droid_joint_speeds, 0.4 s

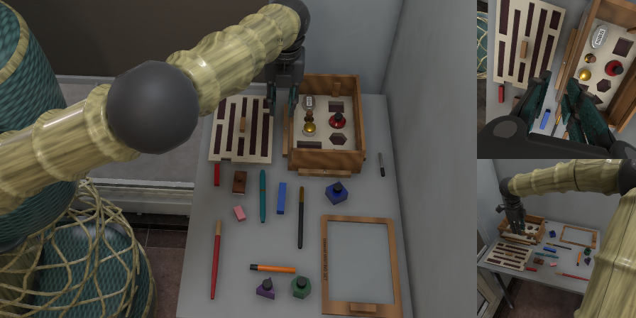R joints 130 14 57 103 -53 -65 -17, 666 82 133, 0 0 -100, 100 -7 0, 28. Torso joints 481. Camera 591 -820 1074, -2 62 -78, 100 1 -1

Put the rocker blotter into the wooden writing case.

[0.20, 0.36, -0.13, 0.52, -0.10, 0.12, 0.10, 0.75, 0.001]
